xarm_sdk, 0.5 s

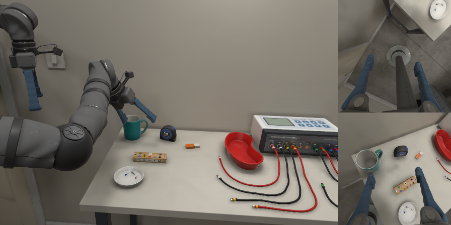R 722 -149 962, 56 -2 -83, 33 -91 25, 124. L 416 11 1074, 0 0 -100, -35 -94 0, 124. Camera 202 -815 1347, 67 64 -39, 70 -72 2
right.set_servo_cartesian([722.4, -149.2, 962.0, 163.0, -30.1, 29.0])
right.set_gripper_position(850)
left.set_servo_cartesian([415.8, 10.6, 1074.3, 179.9, 0.0, -20.6])
left.set_gripper_position(850)

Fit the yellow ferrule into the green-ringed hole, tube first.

right.set_servo_cartesian([698.3, -207.8, 942.1, 176.8, -19.0, 8.7])
left.set_servo_cartesian([415.7, 10.6, 1074.3, 179.9, 0.0, -20.6])
